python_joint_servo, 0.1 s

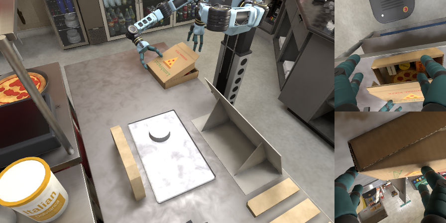R joints 53 25 -56 58 111 -83 -149, 513 -58 79, -27 79 -55, -89 1 45, 104, tips 19 -60 131, 19 60 131, -19 60 131, -19 -60 131. L joints 101 14 -101 134 83 -76 18, 247 -17 143, 11 -8 -99, 23 97 -6, 102, tips 18 59 131, 19 -59 131, -19 -59 131, -19 59 131. Torso joints 758. Base. Camera 945 963 811, -31 -60 -73, -89 46 0
right.servo_j([0.926, 0.445, -0.972, 1.010, 1.939, -1.447, -2.595])
right.gripper.move(0.104)
right.move_thumb(0.019, -0.060, 0.131)
right.move_index(0.019, 0.060, 0.131)
right.move_middle(-0.019, 0.060, 0.131)
right.move_ring(-0.019, -0.060, 0.131)
left.servo_j([1.755, 0.240, -1.763, 2.346, 1.448, -1.327, 0.322])
left.gripper.move(0.102)
left.move_thumb(0.018, 0.059, 0.131)
left.move_index(0.019, -0.059, 0.131)
left.move_middle(-0.019, -0.059, 0.131)
left.move_ring(-0.019, 0.059, 0.131)
torso.move(0.758)
base.move(0.000, 0.000, 0.000)

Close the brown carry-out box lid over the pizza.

right.servo_j([0.947, 0.471, -1.024, 1.099, 1.870, -1.420, -2.607])
right.move_middle(-0.019, 0.061, 0.131)
left.servo_j([1.762, 0.336, -1.750, 2.343, 1.556, -1.339, -0.122])
left.gripper.move(0.104)
left.move_thumb(0.018, 0.060, 0.131)
left.move_index(0.019, -0.061, 0.131)
left.move_middle(-0.019, -0.060, 0.131)
left.move_ring(-0.019, 0.061, 0.131)
